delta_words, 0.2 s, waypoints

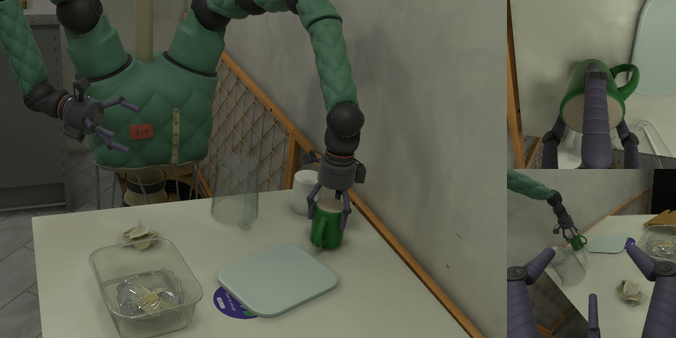R -233 639 1336, 91 13 -40, -36 -25 -90, 102. L 239 795 1290, -1 100 -1, -43 -1 -90, 76. Camera 867, 4 47 88, 100 -8 0

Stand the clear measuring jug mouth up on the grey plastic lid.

L down 1 away 3 cw 3 close 24
